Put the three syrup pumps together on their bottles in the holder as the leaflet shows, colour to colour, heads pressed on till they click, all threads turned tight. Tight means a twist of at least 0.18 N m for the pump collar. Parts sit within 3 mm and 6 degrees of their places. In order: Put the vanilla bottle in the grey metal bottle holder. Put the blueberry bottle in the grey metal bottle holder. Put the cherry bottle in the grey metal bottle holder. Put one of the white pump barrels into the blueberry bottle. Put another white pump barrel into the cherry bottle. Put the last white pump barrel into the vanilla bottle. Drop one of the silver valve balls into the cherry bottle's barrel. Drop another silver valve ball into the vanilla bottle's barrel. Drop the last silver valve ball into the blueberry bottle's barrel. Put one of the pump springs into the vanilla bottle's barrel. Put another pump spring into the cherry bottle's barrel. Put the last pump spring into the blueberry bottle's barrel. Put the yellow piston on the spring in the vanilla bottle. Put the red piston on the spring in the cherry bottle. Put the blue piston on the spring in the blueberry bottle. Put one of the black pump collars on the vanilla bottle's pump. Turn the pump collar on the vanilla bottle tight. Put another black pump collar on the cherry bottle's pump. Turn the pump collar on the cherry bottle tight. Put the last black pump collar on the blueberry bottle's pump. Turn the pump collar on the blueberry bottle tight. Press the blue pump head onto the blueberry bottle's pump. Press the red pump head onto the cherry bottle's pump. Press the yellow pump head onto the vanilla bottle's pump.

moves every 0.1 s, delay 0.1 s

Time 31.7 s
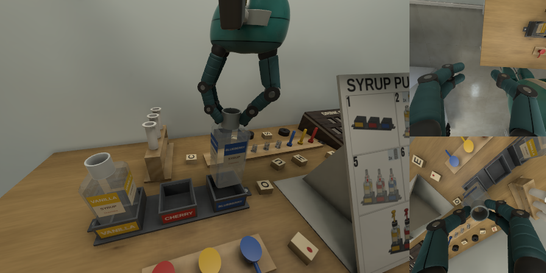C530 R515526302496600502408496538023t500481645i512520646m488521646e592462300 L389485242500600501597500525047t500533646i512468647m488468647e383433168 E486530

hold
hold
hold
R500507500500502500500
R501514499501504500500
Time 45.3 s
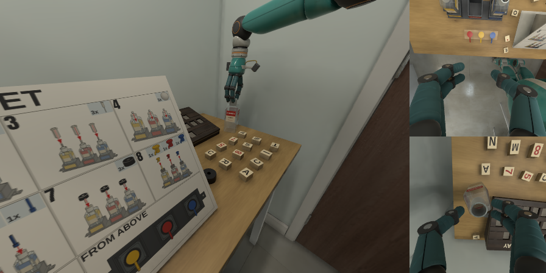C529 R536539398498600497443496418048t500467645i512532647m488532647e575470336 L398486180500600500570500572047t500533646i512468647m488468647e432434114 E454529

hold
R500501500
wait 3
Rt500505500i500495500m500495500
hold
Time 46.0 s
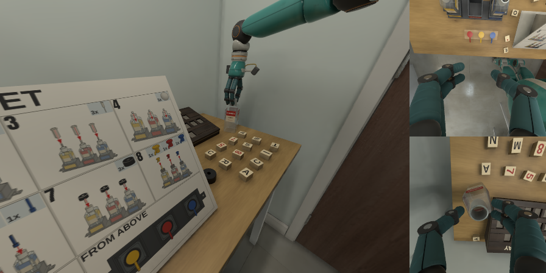C529 R536541398498600497443496418048t500467645i512532647m488532647e575471336 L398486180500600500570500572047t500533646i512468647m488468647e432434114 E454529

Rt500505500i500495500m500495500
Rt500505500i500495500m500495500
Rt500505500i500495500m500495500
Rt500505500i500495500m500495500
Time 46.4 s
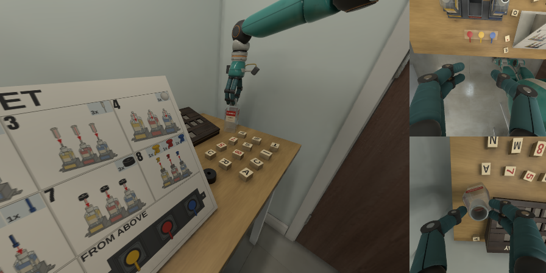C529 R536541398498600497443496418037t500472645i512527647m488527647e575471336 L398486180500600500570500572047t500533646i512468647m488468647e432434114 E454529

Rt500505500i500495500m500495500
Rt500505500i500495500m500495500
Rt500505500i500495500m500495500
Rt500500499i500495500m500499500
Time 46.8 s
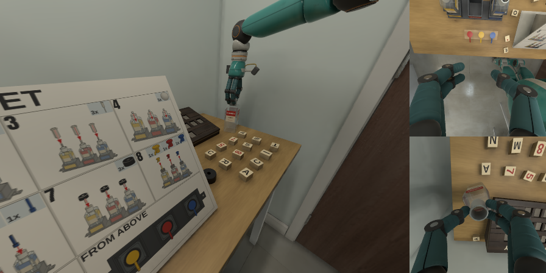C529 R536541398498600497443496418026t500478646i512521647m488521647e575471336 L398486180500600500570500572047t500533646i512468647m488468647e431434114 E454529

Rt500504499i500497499m500497499
Rt500510496i500493497m500492497
Rt500517494i500490496m500488496
Rt500517494i500489496m500487496
